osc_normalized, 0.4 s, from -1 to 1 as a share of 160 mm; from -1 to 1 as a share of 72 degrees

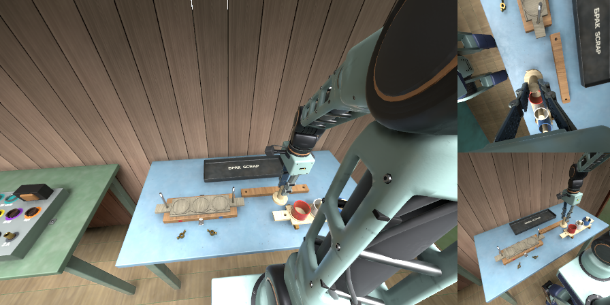R 345 -104 221, 0 0 -100, 100 2 0, 25. Base. Camera 3 129 718, 74 -6 -67, -8 -100 0

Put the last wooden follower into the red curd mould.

[-0.073, -0.506, -0.134, 0.001, 0.004, 0.001, 0.78, 0.000, 0.000, 0.000]
